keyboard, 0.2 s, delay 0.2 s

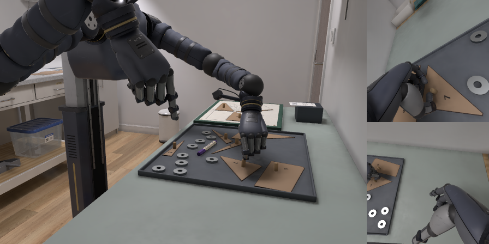R -59 108 580, -8 84 54, 74 41 -53, 72, tips 15 -12 123, 15 106 124, 6 44 75, -10 40 66, -21 39 60. L 179 327 826, 0 100 0, 13 0 99, 12, tips 17 -28 106, 17 -66 108, 7 -44 74, -10 -40 66, -22 -39 59. Base. Camera 363, 0 26 97, 100 0 0

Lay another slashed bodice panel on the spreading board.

L> f10
